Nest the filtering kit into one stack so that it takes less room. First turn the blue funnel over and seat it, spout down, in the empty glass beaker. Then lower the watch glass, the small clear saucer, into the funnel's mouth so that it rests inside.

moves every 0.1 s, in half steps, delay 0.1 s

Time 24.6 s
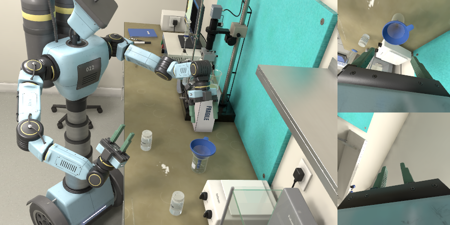C535 R488692494544412520425477561036e397721510 L566715554520587455590501544100e523704636

done
